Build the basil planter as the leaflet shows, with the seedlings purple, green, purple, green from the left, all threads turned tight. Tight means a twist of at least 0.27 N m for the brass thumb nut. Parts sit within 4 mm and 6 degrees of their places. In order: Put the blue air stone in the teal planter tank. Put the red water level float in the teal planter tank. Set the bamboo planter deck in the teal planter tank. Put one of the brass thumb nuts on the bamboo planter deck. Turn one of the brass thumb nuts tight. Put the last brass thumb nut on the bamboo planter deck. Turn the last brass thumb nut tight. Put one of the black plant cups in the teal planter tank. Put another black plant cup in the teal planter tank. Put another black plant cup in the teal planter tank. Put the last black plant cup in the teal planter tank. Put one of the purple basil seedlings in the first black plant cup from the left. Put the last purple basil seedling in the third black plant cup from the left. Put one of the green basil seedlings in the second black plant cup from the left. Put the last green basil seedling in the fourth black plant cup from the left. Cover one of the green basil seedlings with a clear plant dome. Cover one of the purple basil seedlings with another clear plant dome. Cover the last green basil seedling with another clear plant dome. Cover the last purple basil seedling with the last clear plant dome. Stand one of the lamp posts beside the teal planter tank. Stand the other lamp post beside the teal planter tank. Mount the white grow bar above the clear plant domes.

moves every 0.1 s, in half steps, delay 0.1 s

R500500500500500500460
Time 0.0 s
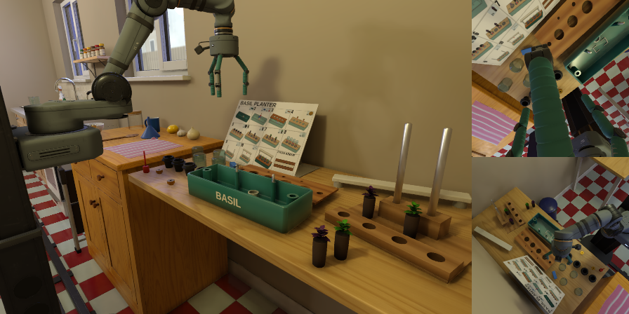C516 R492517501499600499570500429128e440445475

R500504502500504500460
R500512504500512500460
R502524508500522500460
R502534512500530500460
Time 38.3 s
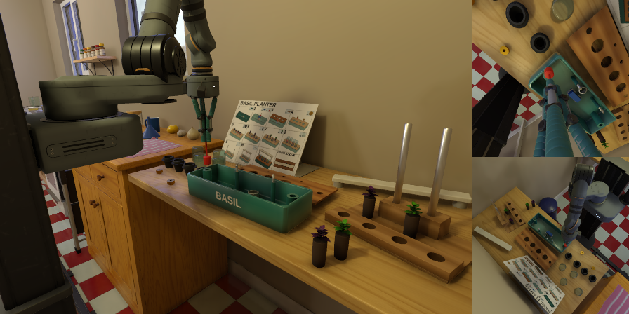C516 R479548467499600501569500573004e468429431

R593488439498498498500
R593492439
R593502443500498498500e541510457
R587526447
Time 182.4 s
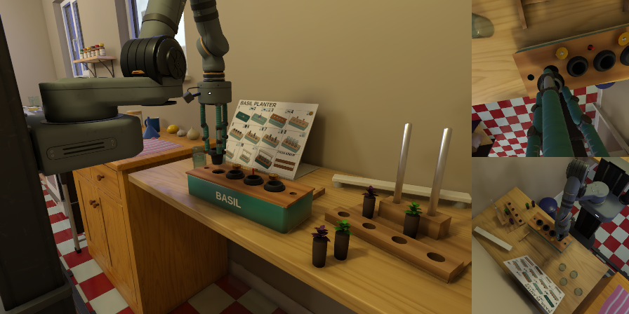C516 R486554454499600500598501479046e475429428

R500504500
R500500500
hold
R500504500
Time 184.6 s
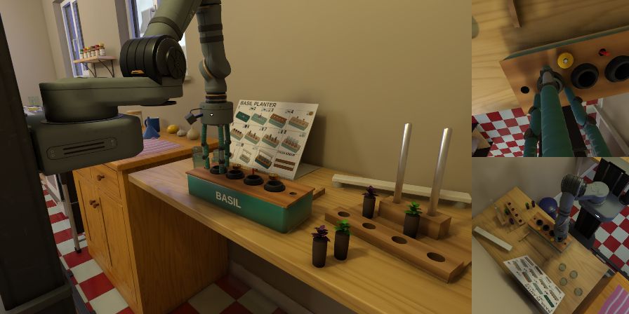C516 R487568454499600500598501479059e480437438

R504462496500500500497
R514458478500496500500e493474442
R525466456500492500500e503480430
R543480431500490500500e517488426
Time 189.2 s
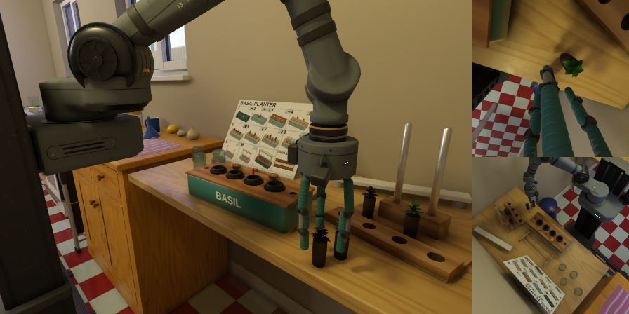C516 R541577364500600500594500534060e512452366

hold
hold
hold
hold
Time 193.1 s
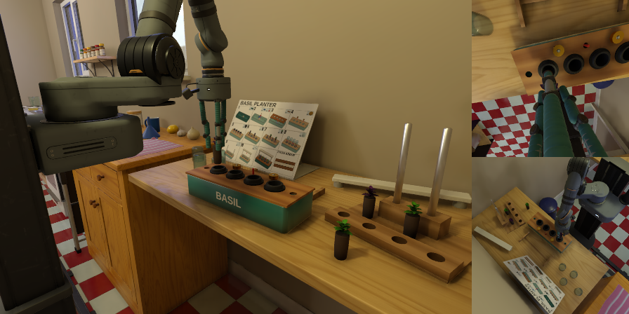C516 R486550453500600500598500480035e473428421

R502554502
R502556500
R500544498500500500500
R500528500
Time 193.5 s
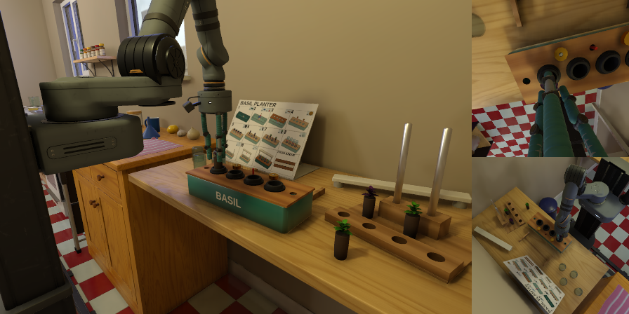C516 R486562453500600499598500479035e477435432

R500512500
R500504500
hold
hold
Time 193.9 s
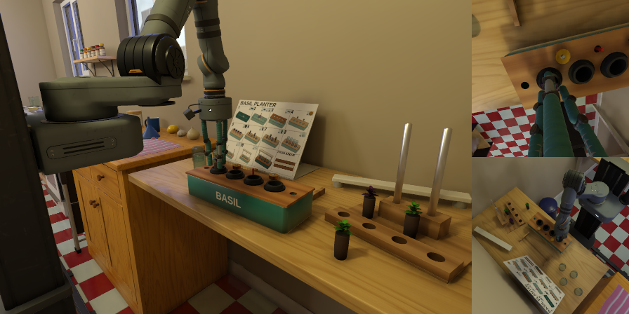C516 R486564453500600499598500479035e478436433

R500500500
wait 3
R500500500500500500517
hold
hold
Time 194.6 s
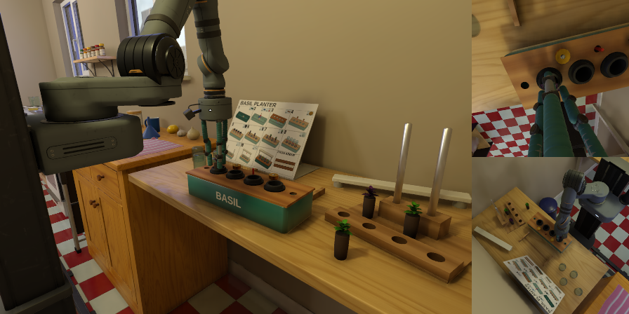C516 R486564453500600499598500479036e478436433

hold
hold
hold
hold
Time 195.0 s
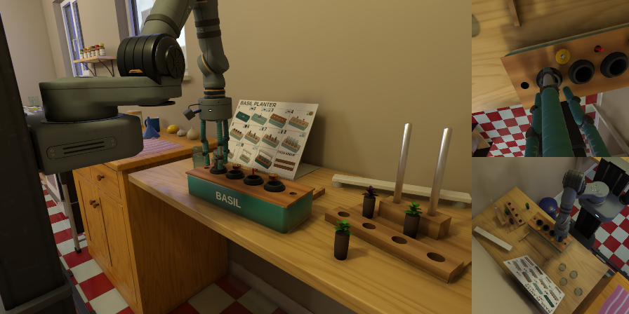C516 R486564453500600499598500479052e478436433

hold
R500478500
R502454500
R512434494500498500500
R526428488500496500504
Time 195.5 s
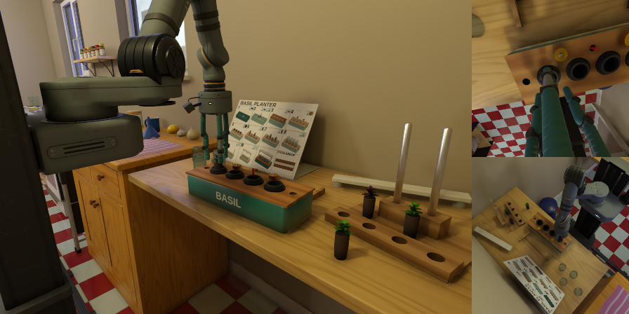C516 R487556453500600499598500479052e475430426

R556448477500492500500
R582478465500488498500
R597502457498486498500
R601512457498486496500
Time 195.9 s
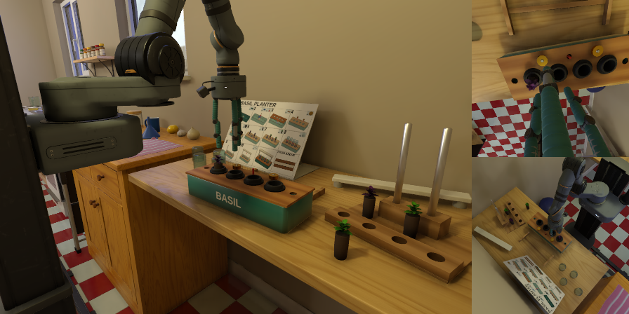C516 R502549446500600500599500487056e480429417

R601516457500486496500
R601516457500484496500
R601516455500484496500
R601516455500484496500
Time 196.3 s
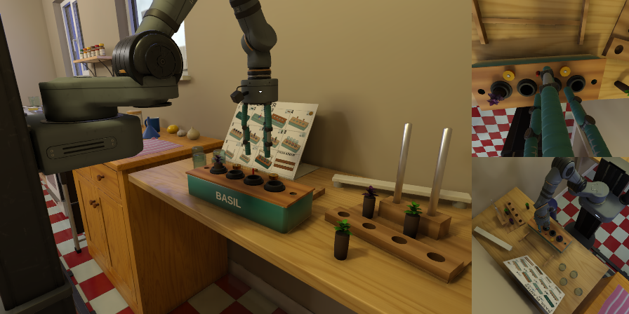C516 R524553436501600500600499499056e493434412

R601516457500486496500
R599516457500486494500
R601516457500484494500
R601516457500484496500
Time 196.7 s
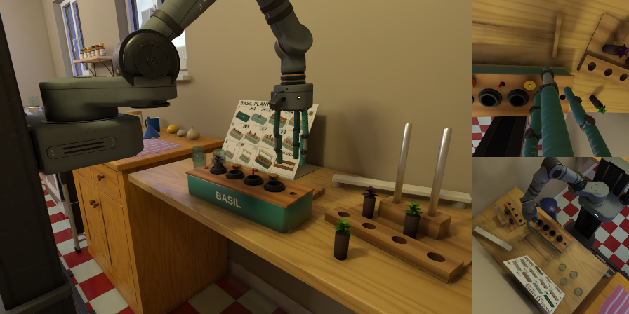C516 R545556427503600500599497510056e505441407

R601516457500486496500
R601516457500486494500
R599516457498486494500
R598516459498486496500
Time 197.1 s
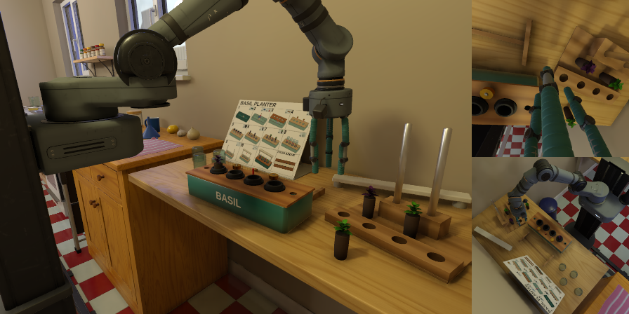C516 R564559418504600501598496520056e514449403

R588514465500486496500
R574512469500488496500
R552508479500492496500
R532504490500496496500
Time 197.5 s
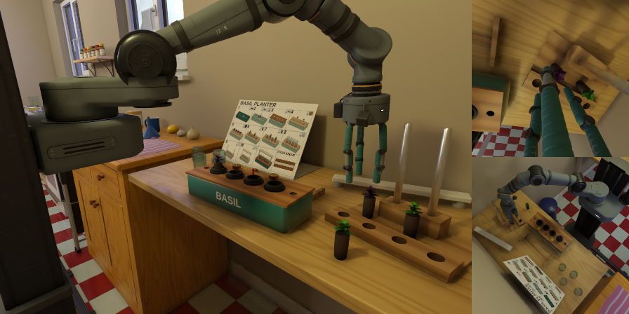C516 R582563410505600501595495529056e525464399

R516500496
R506500498
hold
hold
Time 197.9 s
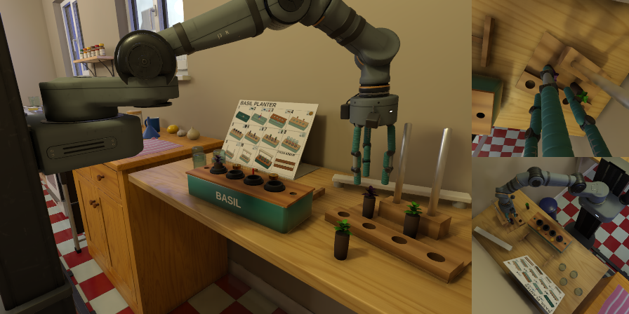C516 R584563409506600501595494530056e526465399

R504516500
R508534500
R510546500
R508550500
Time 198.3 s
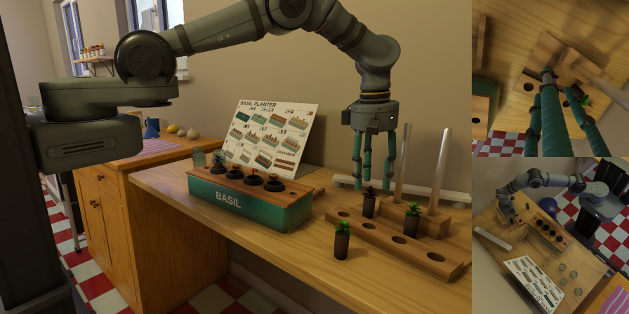C516 R585567409506600501595494530056e527468399

R504540500500498498500
R502526500
R500512500
hold
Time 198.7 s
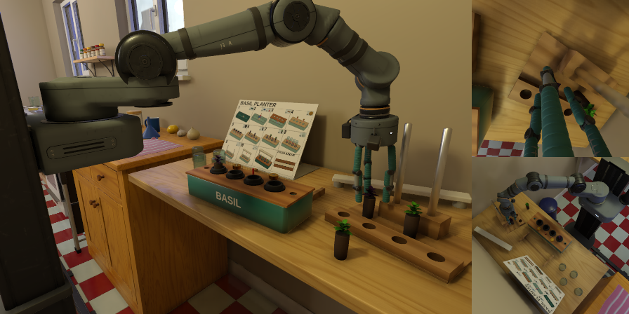C516 R586575409507600501595493531056e529474400

hold
R500500500500500500474
R500500500
hold
hold
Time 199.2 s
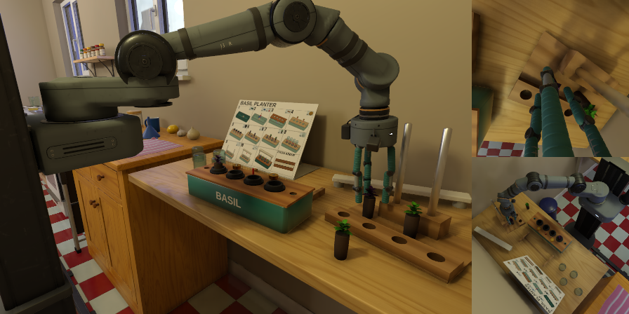C516 R586575409507600501595493531052e529474400

hold
hold
hold
hold
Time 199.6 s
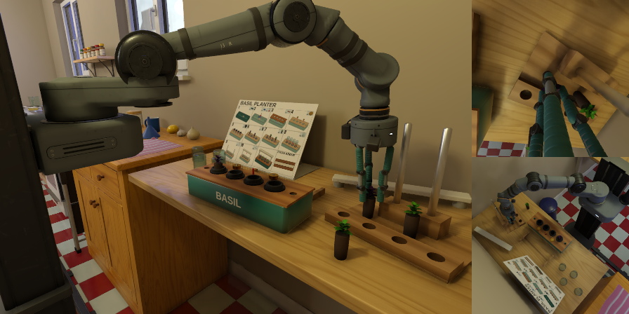C516 R586575409507600501595493531031e529474400

R500480500
R498456500
R486430504
R468416508
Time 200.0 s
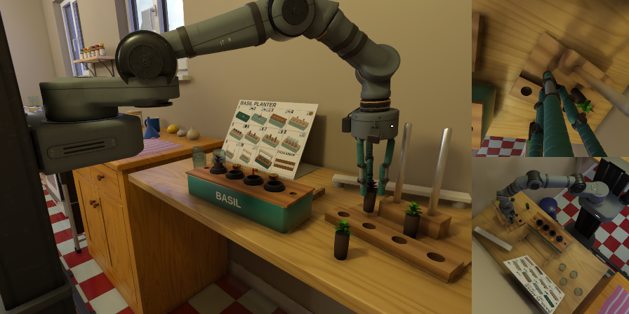C516 R585567409507600501595493531031e527468399

R442424517e454418497
R420444521500498502500
R406464525
R400480527500498502500
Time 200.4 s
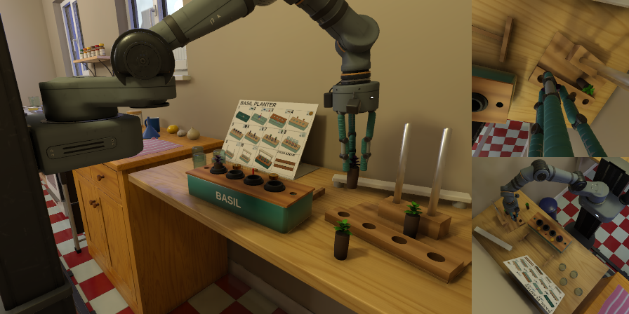C516 R570554413508600501595492532031e515450399

R398486529
R396486527500498502500
R398484527
R398484527500498504500
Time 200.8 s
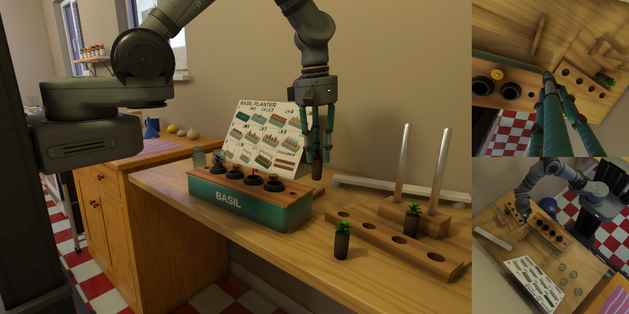C516 R551551419509600501594492533031e505440400

R398486527
R398486529498498502500
R400486529500496502500
R406488527
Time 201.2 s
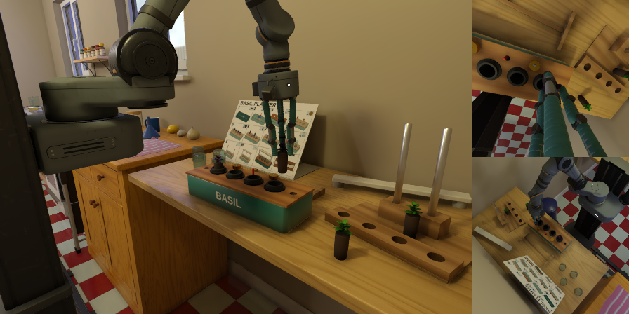C516 R529547425509600501594492534031e491431402

R420498521500498504500
R440508517
R466518510
R486522504
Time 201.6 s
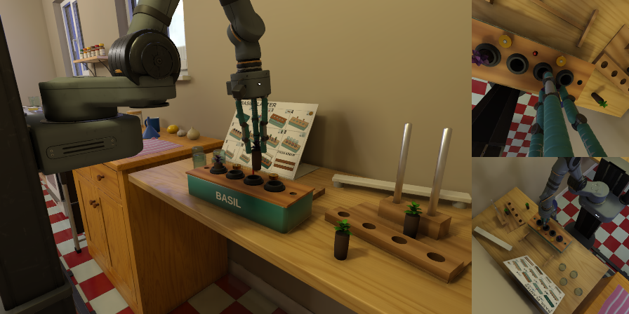C516 R514548429508600501593492536031e482427404

R496514500
hold
R500500500
hold
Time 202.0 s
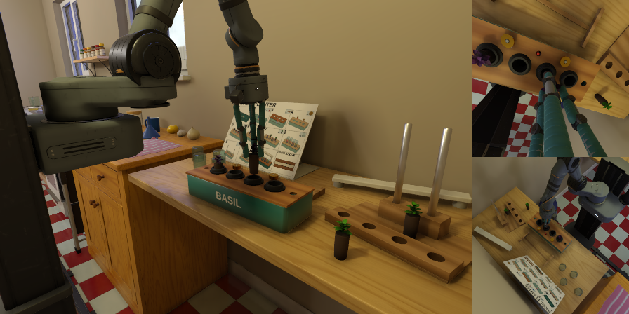C516 R513550429507600501593493536031e483428405

hold
hold
R498520500498500500500
R496542498
R498554500e530532528
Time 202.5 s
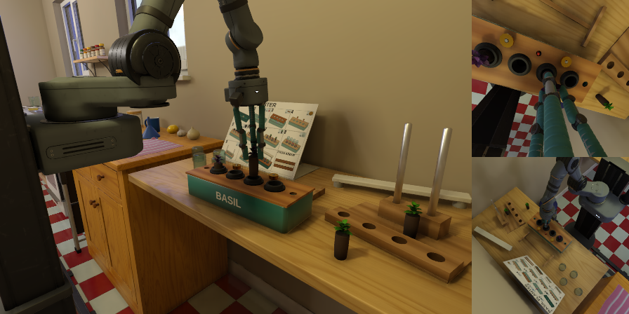C516 R513554429507600500593494536031e486430408

R500556500e530534526
R500544498
R500528500
R500514502
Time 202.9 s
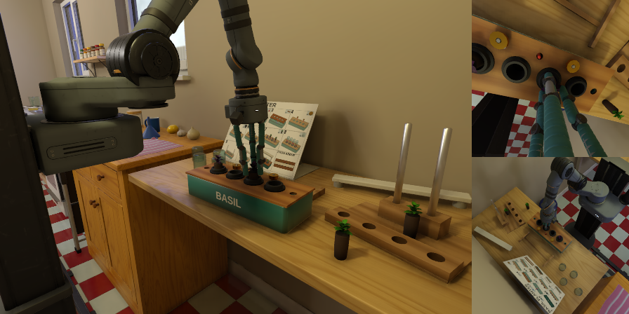C516 R513564429507600500593494536031e491436413

R500504500
hold
hold
R500502500500500500516
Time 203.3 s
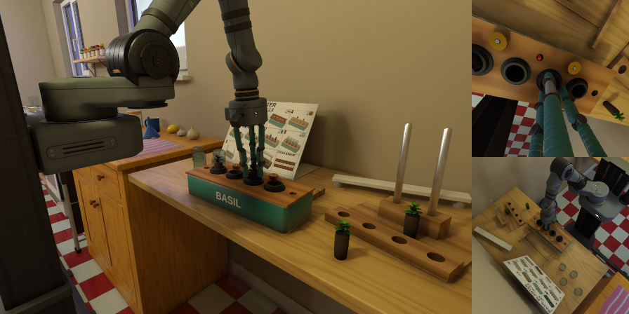C516 R513564429507600500593493536031e491436413

hold
hold
hold
hold
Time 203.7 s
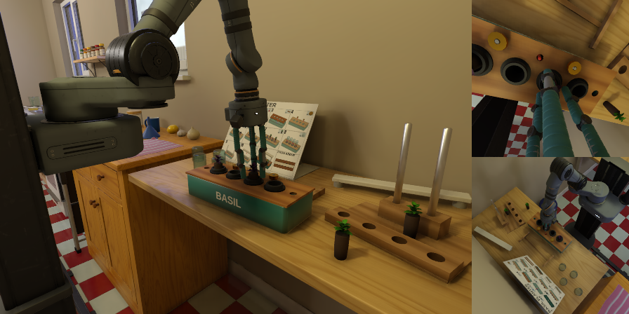C516 R513565429507600500593493536047e491436413

hold
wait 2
R498480500
R498458498
R502432494500502500500
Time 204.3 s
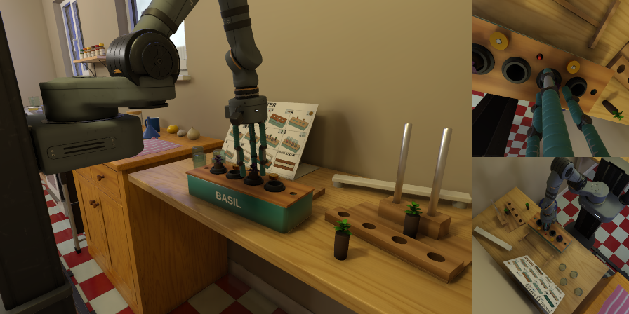C516 R513562429507600500593493536047e490435413

R508420484500504500509
R522432466500510502500
R537458446500516502500
R551490429500522504500
